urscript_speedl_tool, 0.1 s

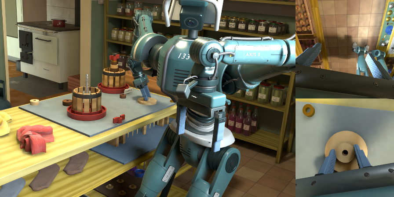R 33 605 1985, 41 91 -12, -29 0 -96, 44. L 140 346 825, 0 100 0, -61 0 79, 110. Base. Camera 1446, 2 29 96, 100 -6 0

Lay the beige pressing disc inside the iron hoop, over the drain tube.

speedl(in_tool([0.017, -0.003, -0.035, 0.00, 0.00, 0.00]), a=5) # right
rq_move(175) # right
speedl(in_tool([0.000, 0.000, 0.000, 0.00, 0.00, 0.00]), a=5) # left
rq_move(0) # left
set_base([0.000, 0.000, 0.00])
